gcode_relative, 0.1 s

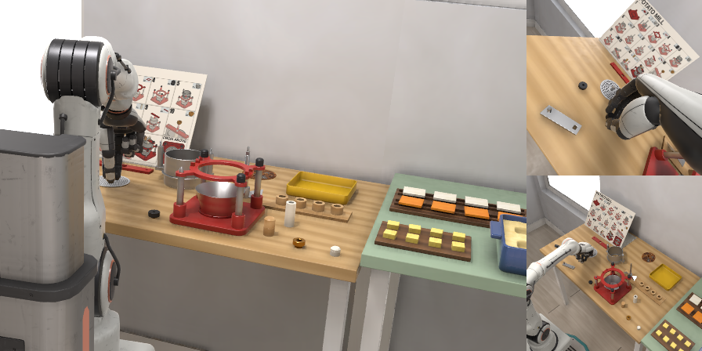R 591 143 68, 0 0 -100, 97 25 0, 7, tips 21 51 176, 35 81 178, 9 78 177, -14 60 80, -31 59 73. Base. Camera -944 -441 596, 95 13 -30, 16 -98 8

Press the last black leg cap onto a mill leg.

G91 G1 X-5.4 Y-13.1 Z8.0 A-0.2 B0.3 C3.9 S0.0
